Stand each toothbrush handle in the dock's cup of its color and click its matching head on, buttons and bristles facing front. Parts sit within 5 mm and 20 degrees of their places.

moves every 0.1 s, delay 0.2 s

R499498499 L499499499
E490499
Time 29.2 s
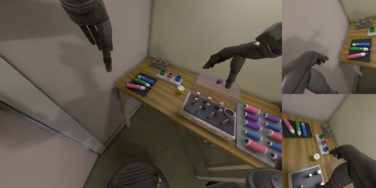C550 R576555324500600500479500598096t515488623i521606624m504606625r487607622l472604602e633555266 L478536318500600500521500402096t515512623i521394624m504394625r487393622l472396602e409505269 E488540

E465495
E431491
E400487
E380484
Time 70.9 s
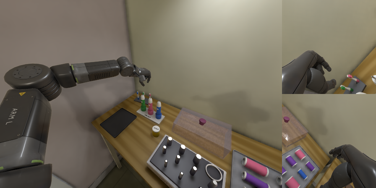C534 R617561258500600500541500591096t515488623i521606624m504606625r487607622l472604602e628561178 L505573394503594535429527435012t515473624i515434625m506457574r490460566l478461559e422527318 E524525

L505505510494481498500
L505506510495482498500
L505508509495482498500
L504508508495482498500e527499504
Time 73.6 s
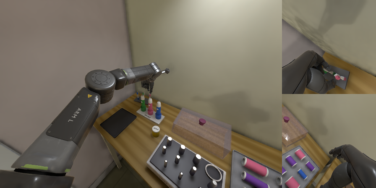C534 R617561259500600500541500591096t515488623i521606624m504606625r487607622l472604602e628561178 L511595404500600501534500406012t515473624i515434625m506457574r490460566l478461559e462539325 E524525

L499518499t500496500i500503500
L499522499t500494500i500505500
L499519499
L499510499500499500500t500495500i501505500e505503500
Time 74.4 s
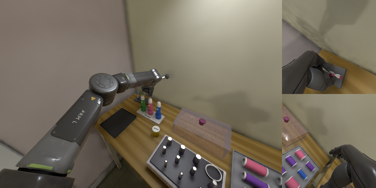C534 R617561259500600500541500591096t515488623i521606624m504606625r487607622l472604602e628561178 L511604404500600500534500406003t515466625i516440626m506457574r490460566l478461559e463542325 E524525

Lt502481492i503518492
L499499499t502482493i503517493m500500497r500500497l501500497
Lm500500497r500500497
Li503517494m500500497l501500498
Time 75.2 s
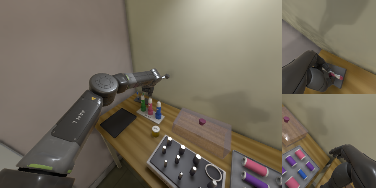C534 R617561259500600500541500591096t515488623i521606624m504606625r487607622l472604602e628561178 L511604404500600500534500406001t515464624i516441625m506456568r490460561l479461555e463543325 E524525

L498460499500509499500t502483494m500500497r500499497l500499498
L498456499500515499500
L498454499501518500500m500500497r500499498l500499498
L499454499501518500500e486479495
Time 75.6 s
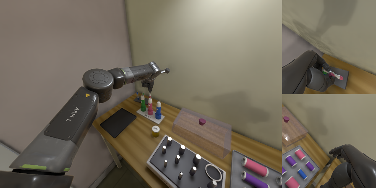C534 R617561258500600500541500591096t515488623i521606624m504606625r487607622l472604602e628561178 L511592404500600500525500403001t515465624i516441625m506456565r490459558l479460553e460538325 E524525

L499456497501518500500
L498458494500518500500m500499499r499498499l500499499
L498464488500518499500
L497470482500518499500
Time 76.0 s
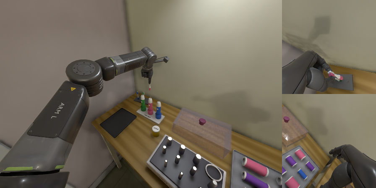C534 R617561258500600500541500591096t515488623i521606624m504606625r487607622l472604602e628561178 L511574403500600501499501400001t515465624i516441625m507456563r490458556l478459551e454530323 E524525

L496478475501518499500
L496483469501519500500
L496491463500518500500e466493493
L496495458500518500500e465495492
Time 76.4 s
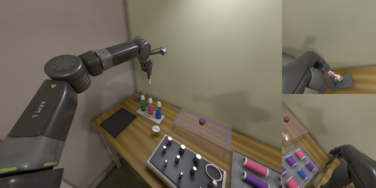C534 R617561258500600500541500591096t515488623i521606624m504606625r487607622l472604602e628561178 L510562393501600502470503405001t515465624i516441625m507455562r490457555l478458551e440524321 E524525

L495499456500518500500e465499492
L495501459500517500500e468503492
L496507468500514499500
L498511479499510499500
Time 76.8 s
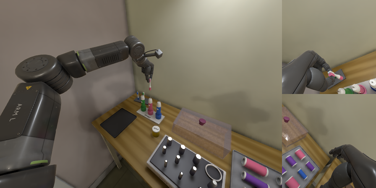C534 R617561259500600500541500591096t515488623i521606624m504606625r487607622l472604602e628561178 L509561379501600503449503414001t515465624i516441625m507455562r490457555l478458551e429523318 E524525

L499508490499506500500
hold
hold
L498499499
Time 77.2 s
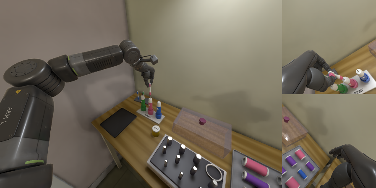C534 R617561258500600500541500591096t515488623i521606624m504606625r487607622l472604602e628561179 L508564371502600503439503421001t515465624i516441625m507455562r490457556l478458551e421525317 E524525

hold
L498502500501500499500
L498504500502500499500
L498506500t503483494
L499506499
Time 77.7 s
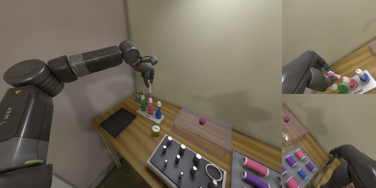C534 R617561258500600500541500591096t515488623i521606624m504606625r487607622l472604602e628561179 L508565371503600503439504421001t515465624i516441625m507455562r490457556l478458551e421526317 E524525

L499506499
L499505499
L499503500
hold
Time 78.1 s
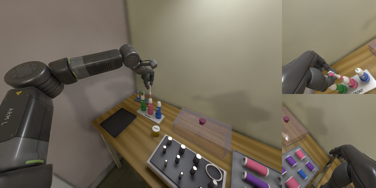C534 R617561258500600500541500591096t515488623i521606624m504606625r487607622l472604602e628561179 L508568371503600504439505421002t516465624i516441625m507455562r490457555l478458551e420527317 E524525

hold
L500503500t504474489i505526487m500500501r500500501l501500501
L500506500t505467484i506533482
L499509500i507533482
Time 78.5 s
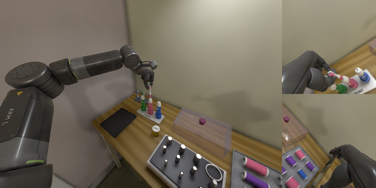C534 R617561259500600500541500591096t515488623i521606624m504606625r487607622l472604602e628561179 L508568371503600504439505421001t516465624i516441625m507455562r490457556l478458551e420528317 E524525

L498511499t505466483r500500499
L498511500r500500499
L499511500
L499512500
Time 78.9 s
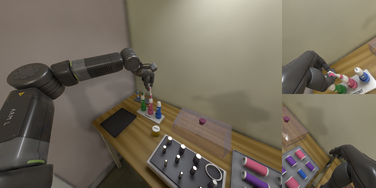C534 R617561259500600500541500591096t515488623i521606624m504606625r487607622l472604602e628561179 L508571371503600505439506421001t516464624i516442625m507455563r490457556l478458551e420529318 E524525

L498513500
L498513500
hold
L498505500e499499499
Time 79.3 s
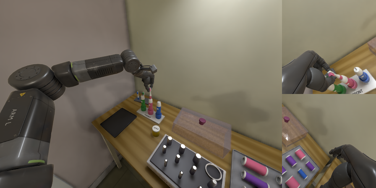C534 R617561259500600500541500591096t515488623i521606624m504606625r487607622l472604602e628561179 L509572372503600505439506421001t516464624i516442625m507455563r490457556l478458551e419529318 E524525

L498500500e501496499
L499497501
L499494500
L499494499
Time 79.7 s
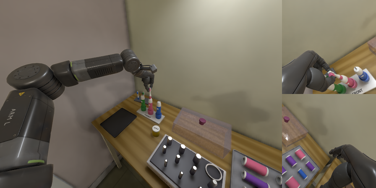C534 R617561259500600500541500591096t515488623i521606624m504606625r487607622l472604602e628561179 L508572371503600504439505421001t516464624i516442625m507455563r490457556l478458551e419529318 E524525

hold
hold
hold
hold
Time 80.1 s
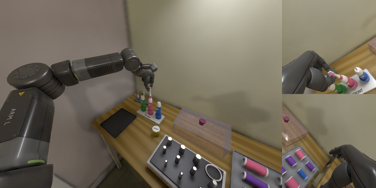C534 R617561259500600500541500591096t515488623i521606624m504606625r487607622l472604602e628561178 L508571371503600504439505421001t516464624i516442625m507455563r490457556l478458551e420528318 E524525

L499502500t503474489i505526488
L499504500t501491497i502509497
L499503499t500501500i500499500
Lt500501500
Lt500502500i499499500
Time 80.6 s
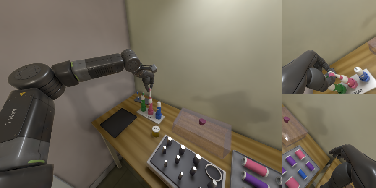C534 R617561259500600500541500591096t515488623i521606624m504606625r487607622l472604602e628561178 L508572371503600504439505421003t516465624i516440625m507455563r490457556l478458551e420529318 E524525

Lt500502500i499498500
Lt500506500i499495500m500501502r500501501l500501501
L499498500t500506500i500494500m500500502r500500503l500502504
L497482502i500496500m500501507r500502506l500501503
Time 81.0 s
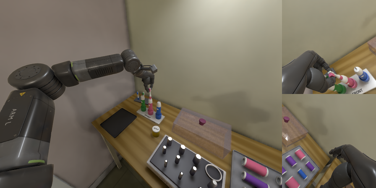C534 R617561259500600500541500591096t515488623i521606624m504606625r487607622l472604602e628561178 L508572371503600504439505421006t516468624i515438625m507455563r490457556l478458551e420529318 E524525

L496462506500498500500t499502500m500500504r500501503l501502503
L489464519500496500500r500503504l501501504e507488497
L481481535499495500500m500500502r500502504l501501504
L474495546499494500500
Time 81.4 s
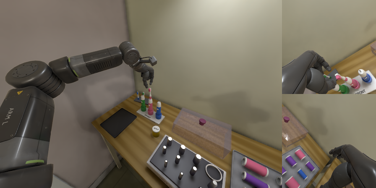C534 R617561259500600500541500591096t515488623i521606624m504606625r487607622l472604602e628561178 L508562373503600504440505420013t515473624i515433625m507456569r490459561l478461555e421527317 E524525

L473499548499493500500
L473500548500493501500m500500502r500499501l500500501
L474501547500494501500r500499501
L475509545500493501500m500500502e524509510
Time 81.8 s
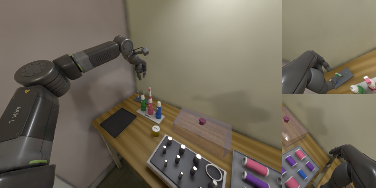C534 R617561258500600500541500591096t515488623i521606624m504606625r487607622l472604602e628561178 L497560392502600502447503415013t515473624i515433625m507456571r490461565l479461559e425527318 E524525

L478520541500492500500m499500502r500500501e524511510
L482533533500492500500
L488544521500494501500m500500502
L493550510500494501500m500500501
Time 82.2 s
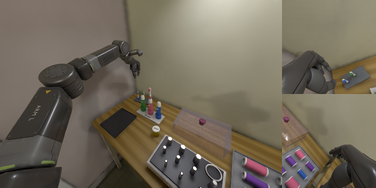C534 R617561258500600500541500591096t515488623i521606624m504606625r487607622l472604602e628561178 L488566410501600501456502410013t515473624i515433625m506457573r490460566l479461559e434531323 E524525

L497551503500495500500
L499545500500496500500
L499538499500497500500e498513503
L499524499500498500500e500505501
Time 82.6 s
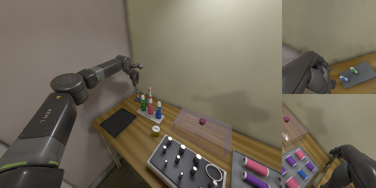C534 R617561258500600500541500591096t515488623i521606624m504606625r487607622l472604602e628561178 L486589414500600500464500407013t515473624i515433625m506457574r490460566l479461559e434542325 E524525

Le501504502
L500499499
hold
hold
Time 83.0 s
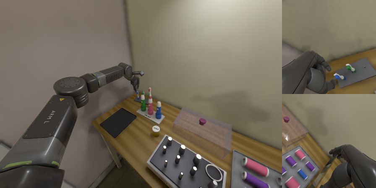C534 R617561258500600500541500591096t515488623i521606624m504606625r487607622l472604602e628561178 L486595414500600500465500406013t515473624i515433625m506457574r490460566l479461559e434544326 E524525

L499506500
L500515500t500499500i500502500
L500521499t500496500i500505500
L500520499
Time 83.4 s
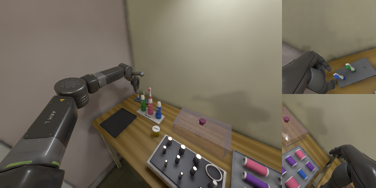C534 R617561258500600500541500591096t515488623i521606624m504606625r487607622l472604602e628561178 L486598414500600500465500406013t515473624i515434625m506457574r490460566l479461559e434546326 E524525

L499512499t500496500i500505500
Lt500497500i500505500
Lt500497500i501505500
Lt500497500i501506500
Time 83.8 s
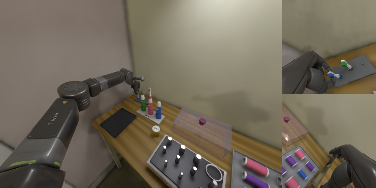C534 R617561258500600500541500591096t515488623i521606624m504606625r487607622l472604602e628561178 L486604414500600500465500406006t515469624i516439626m506457574r490460566l479461559e434548326 E524525

Lt500499500i500503499
Lt501492497i501509496m500500498r500500498l500499499
Lt501484495i502515494m500500497r500500497l501500497
Lt502481493i503517493m500500497
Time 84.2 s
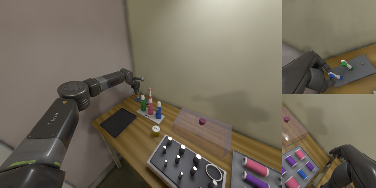C534 R617561258500600500541500591096t515488623i521606624m504606625r487607622l472604602e628561178 L486604414500600500465500406004t515469625i516442626m506457574r490460566l479461559e433548326 E524525

Lm500500497r500500497l501499497
Lt502482494m500500497r500500497l501499497
L499498499i503517493m500500497
L499487499m500500497r500500497l500500498
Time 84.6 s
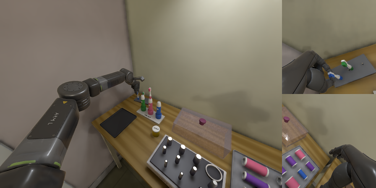C534 R617561258500600500541500591096t515488623i521606624m504606625r487607622l472604602e628561178 L486604414500600500465500406002t515467624i516443625m506456570r490460562l479460555e433548326 E524525

L499472499500501500500e503485499
L500457500500502500500m500500497r500499497l500500498
L500449499500503500500
L500445499500504500500m500500497l500499498
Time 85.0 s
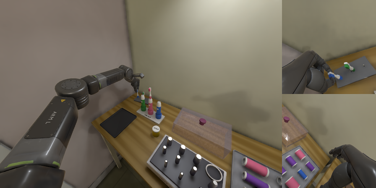C534 R617561258500600500541500591096t515488623i521606624m504606625r487607622l472604602e628561178 L486597414500600500464500407002t515467624i516443625m506456567r490460559l479460553e434545326 E524525

L500445498500505500500
L504446492500505500500m500499498r499499499
L509450484500506500500e505477494
Re500500500 L517461472500506500500e495476492
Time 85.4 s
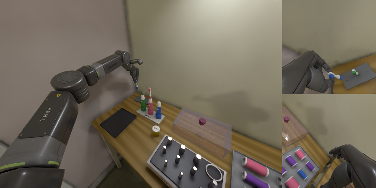C534 R617561258500600500541500591096t515488623i521606624m504606625r487607622l472604602e628561178 L487572413500600500458500409002t515467624i516443625m506456564r490459557l478459551e437536324 E524525

L523475462500505500500m500500499r500498499l500499499
L527490455499505500500
L529495455500505500500
L529499454500505500500
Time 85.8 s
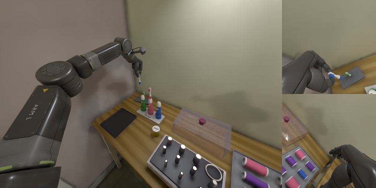C534 R617561258500600500541500591096t515488623i521606624m504606625r487607622l472604602e628561178 L496561399500600500451500413003t515467624i516443625m506455563r490457556l478458551e432528321 E524525

L529499454500504500500e493489493
L529499453499504500500e498488494
L529499454499505500500e501489495
L528499456499505500500
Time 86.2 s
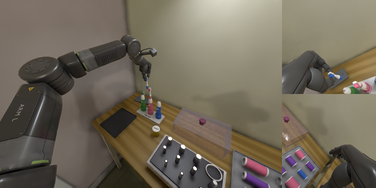C534 R617561258500600500541500591096t515488623i521606624m504606625r487607622l472604602e628561178 L507561383499600501446501416003t515467624i516443625m506455563r490457556l478458550e429525319 E524525

L525500459500504500500
L519504468500503500500
L512510478499503500500
L506510489
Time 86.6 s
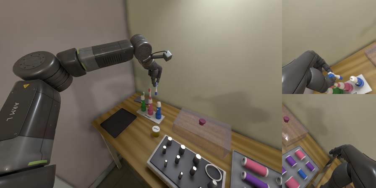C534 R617561259500600500541500591096t515488623i521606624m504606625r487607622l472604602e628561178 L518561365499600501441500419003t515467624i516443625m506455563r490457556l478458550e430521318 E524525

hold
L499500499500500499500
L498498499
hold
